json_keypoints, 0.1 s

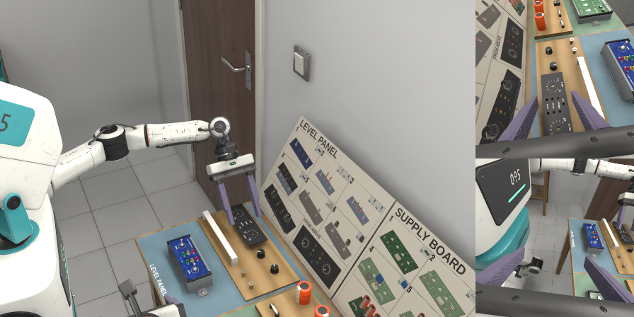R 264 -127 179, -4 79 -61, 100 5 0, 128. L 617 202 53, 5 -62 -79, -100 -9 0, 72. Camera 242 -866 1056, 26 77 -58, 94 -33 -2
{"right": {"points": [268.1, -221.3, 252.9, 189.9, -130.1, 179.2, 337.8, -123.4, 179.1]}, "left": {"points": [611.5, 276.2, 147.3, 571.7, 198.3, 53.2, 663.2, 206.2, 52.8]}}

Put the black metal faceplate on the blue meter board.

{"right": {"points": [268.2, -221.0, 252.8, 190.0, -129.7, 179.1, 337.8, -123.0, 179.1]}, "left": {"points": [612.0, 276.5, 144.0, 572.5, 198.7, 49.6, 664.1, 206.8, 49.4]}}
